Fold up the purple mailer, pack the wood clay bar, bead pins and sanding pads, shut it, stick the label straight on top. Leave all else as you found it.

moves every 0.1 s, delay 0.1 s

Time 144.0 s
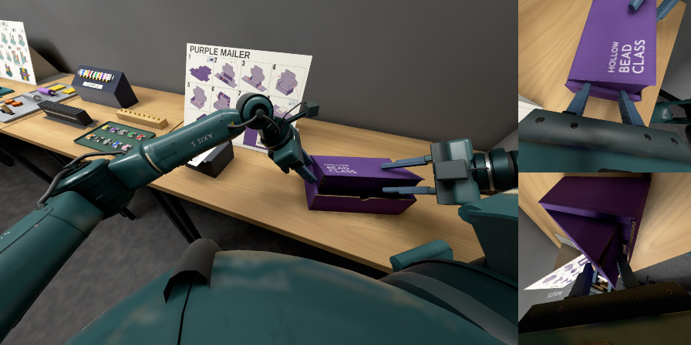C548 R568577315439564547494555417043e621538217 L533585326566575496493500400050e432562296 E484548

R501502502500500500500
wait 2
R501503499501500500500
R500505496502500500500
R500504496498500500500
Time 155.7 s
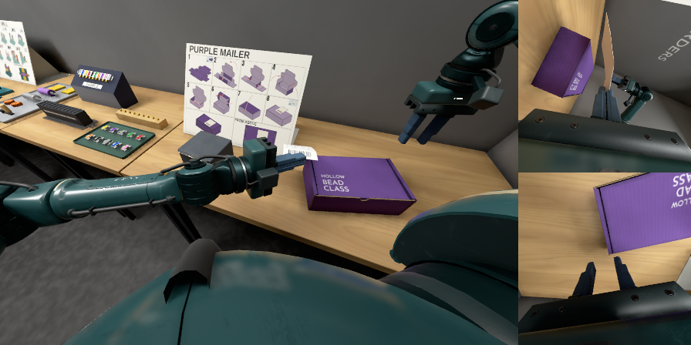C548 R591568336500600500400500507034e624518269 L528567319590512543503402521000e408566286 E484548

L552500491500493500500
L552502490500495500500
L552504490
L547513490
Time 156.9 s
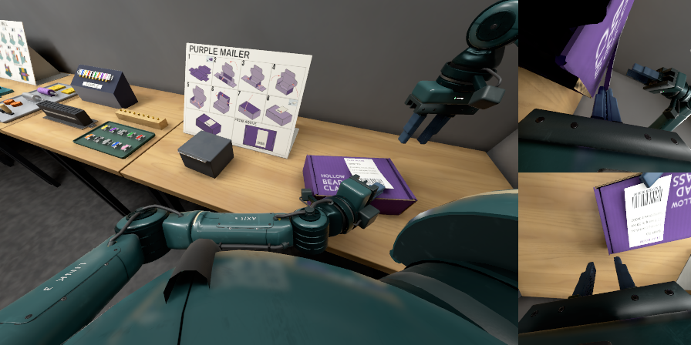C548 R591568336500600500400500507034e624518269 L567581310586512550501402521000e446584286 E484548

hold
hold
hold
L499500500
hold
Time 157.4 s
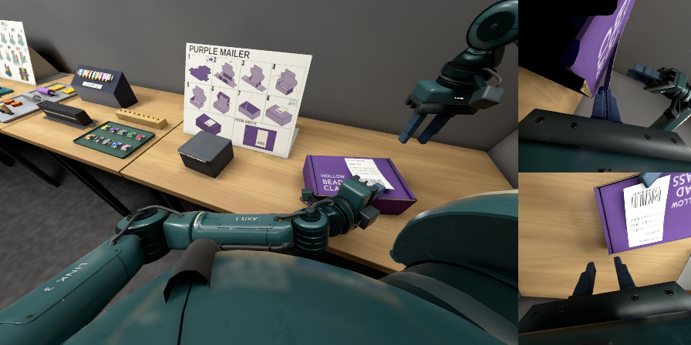C548 R591568336500600500400500507034e624518269 L567581310586512550502402521000e445584286 E484548

hold
hold
R486503499 L501500500500499500500
R471506499 L502500500
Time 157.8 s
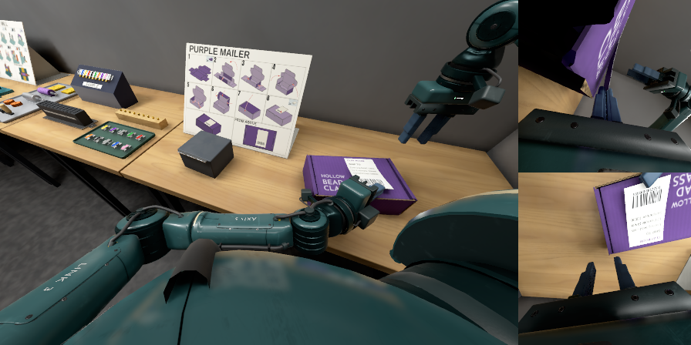C548 R589569336500600500400500507034e623518270 L567581310586512550502402521000e445584286 E484548

R458510498e493497520 L501500500500499500500
R453513498e488486522 L500500500
R457521498
R466527499
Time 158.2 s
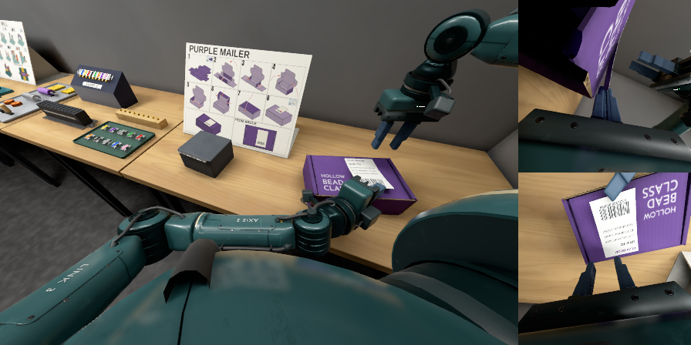C548 R571574335501600500400501507034e619514279 L567581310585512551501402521000e446585285 E484548

R481525499
R493519500
R499515500
R500513500
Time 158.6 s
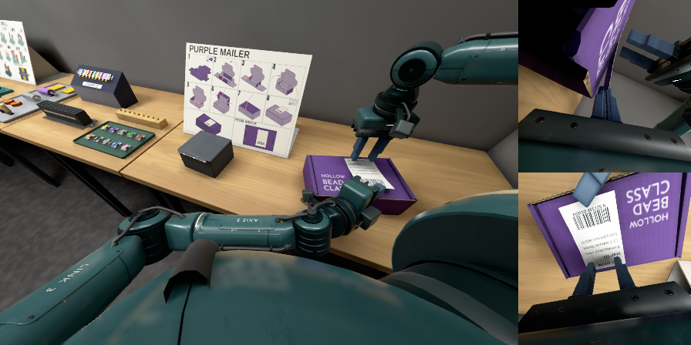C548 R566583335500600500400500508034e617513283 L567581310585512551501402521000e446585285 E484548

R500508500500499500500
L500500500500500500512
L500498499
L500496499
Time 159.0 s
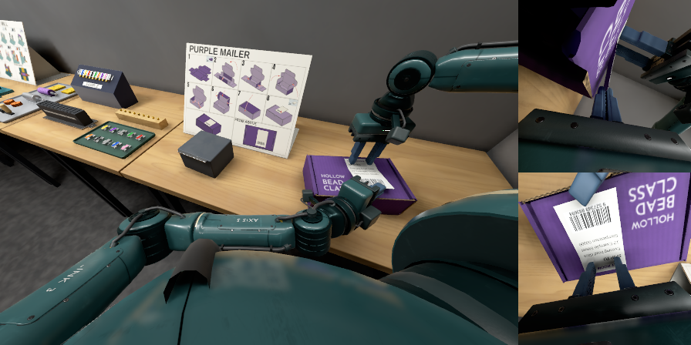C548 R566585335500600500400500507034e617514283 L567581310585512551501402521010e446585285 E484548

hold
L500498497
L500499490
L499500485498500500538
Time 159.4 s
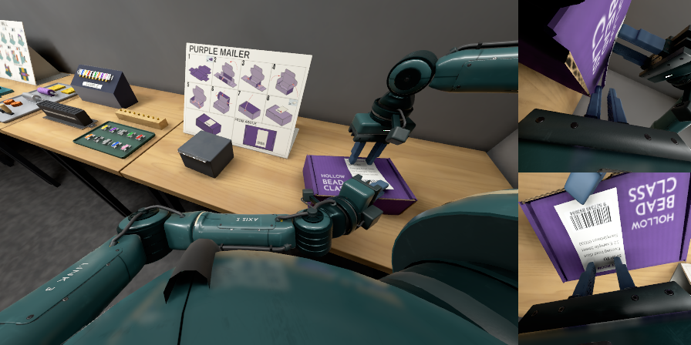C548 R566585335500600500400500507034e617514283 L567580308585512551501402521012e446584286 E484548

L499505486493500500500
L499510492489501501500
L500510496491501501500
hold
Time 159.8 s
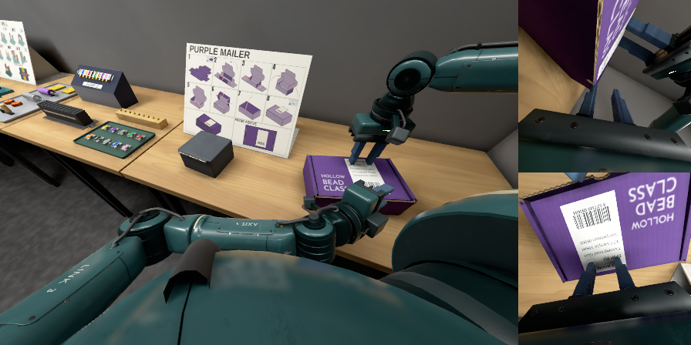C548 R566585335500600500400500507034e618514283 L567582304586518548502405531039e446585285 E484548

L501503501
hold
L500500503
R500502499 L500500506
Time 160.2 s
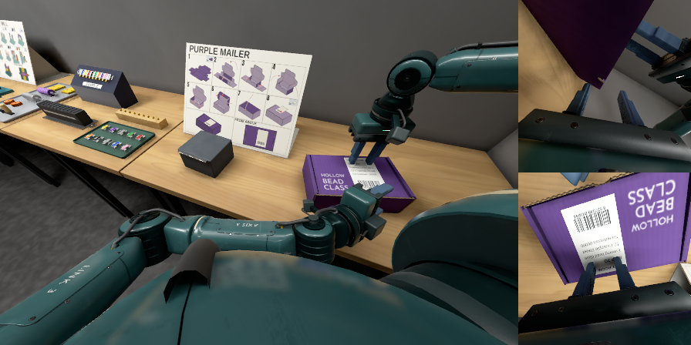C548 R566585335500600500400500507034e618514283 L567583305586518548502405532050e446585285 E484548

R500502493
R500502487
R499502482
R499502481 L500500501
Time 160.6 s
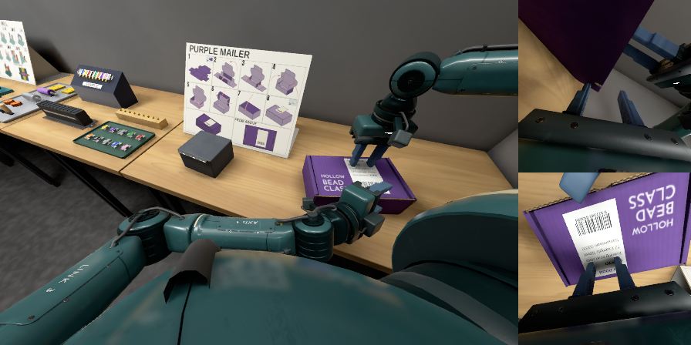C548 R566585331500600501400500507034e619516281 L567583306586518548502405532050e446585285 E484548

R499502481
R499501481
R499501482
R500501483
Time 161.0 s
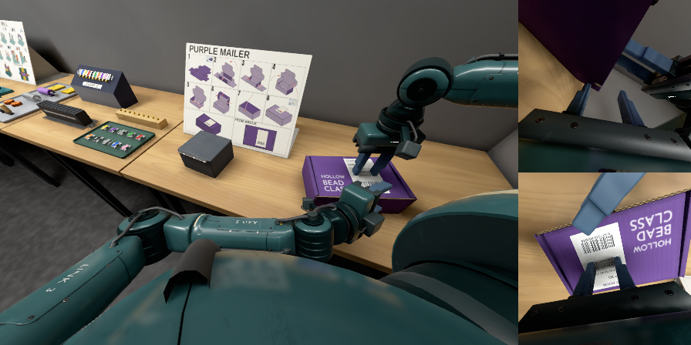C548 R565585324500600500400500507034e622519276 L567583306586518548502405532050e446585285 E484548

R500501483
R500501482
R499500482
R499500483
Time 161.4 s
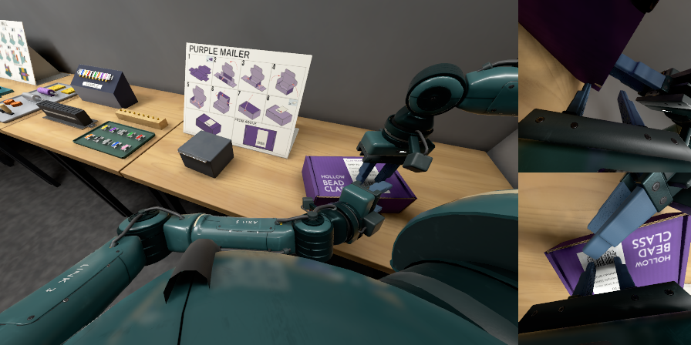C548 R565585317500600500400500507034e623517271 L567583306586518548502405532050e446585285 E484548

R499500484500500500500
R499500485
R500500490
hold
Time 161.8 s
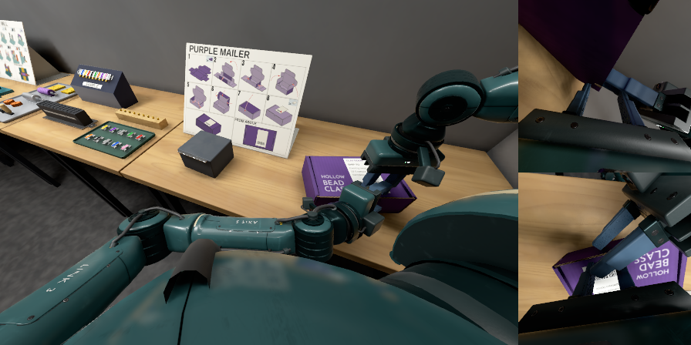C548 R564586311500600500400500507034e622513267 L567583306586518548502405532050e446585285 E484548

R500500500
hold
hold
R500490502
R502478504500500500536
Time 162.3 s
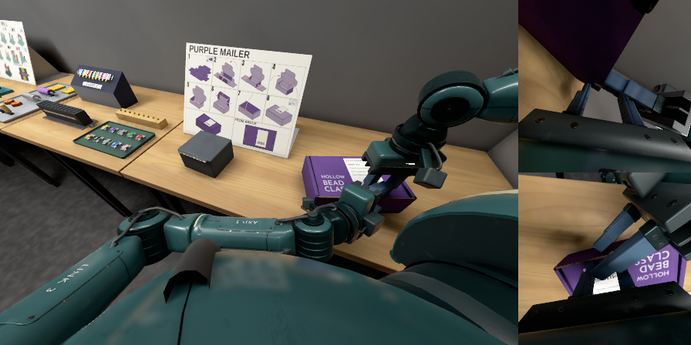C548 R564585311500600500400500507034e622513266 L567583306586518548502405532050e446585285 E484548

R511466507 L497499497
R522460510 L493496495
R535464512 L488484496e490489507
R545472513 L484472500
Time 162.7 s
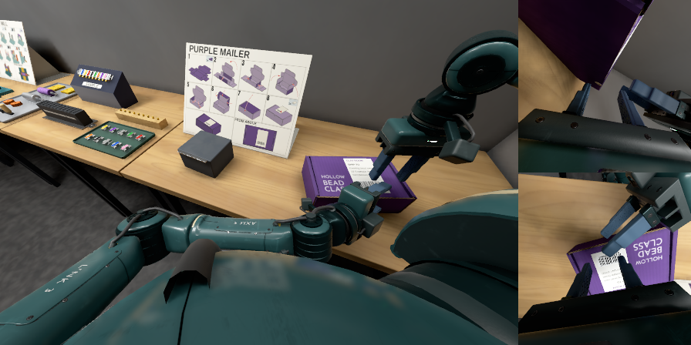C548 R571571314500600500400500507057e622509258 L565582304586518548502405532050e444583286 E484548

R550477513 L474467504
R549478512 L463469509
R542481510 L454477514
R532485508 L450486517
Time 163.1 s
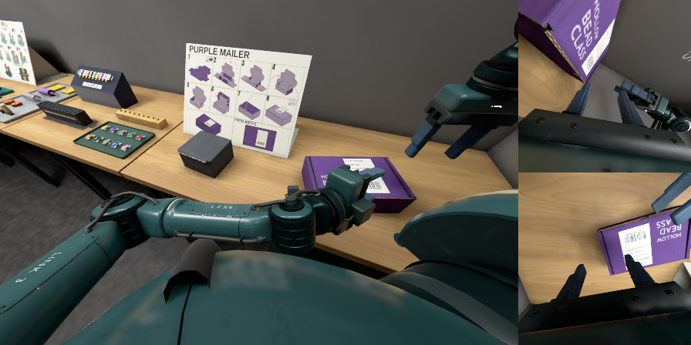C548 R591561319499600501400499507070e622508250 L552569307586518548502405532050e430574290 E484548

R518492505499501499500 L449491519
L448492519
R501501501500500499500 L448492518
L449492518
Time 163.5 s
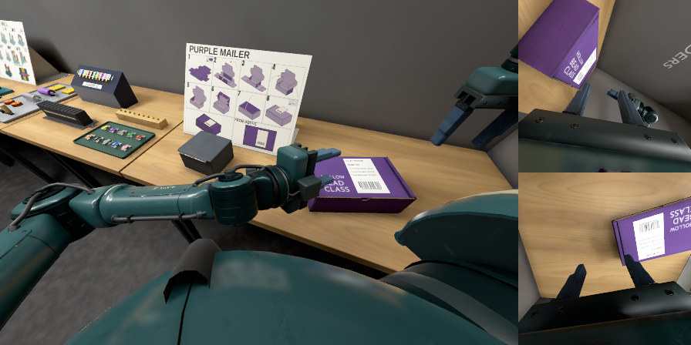C548 R597558321500600500400500507070e622508250 L531565314586519548503405532050e407566286 E484548

R500500500 L457493516
L467495512
L482497507
hold
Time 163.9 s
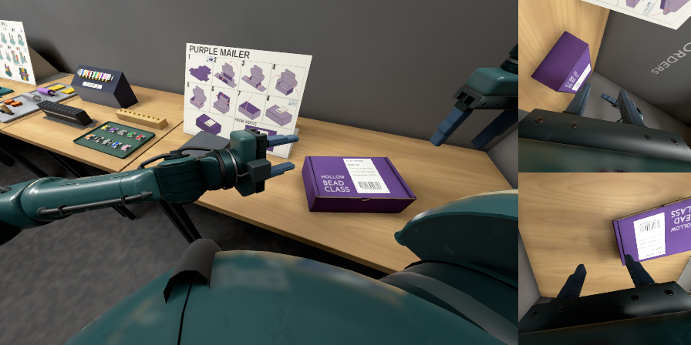C548 R597558321500600500400500507070e622508250 L514562320586518548502405532050e393558280 E484548

hold
hold
L500500500
hold
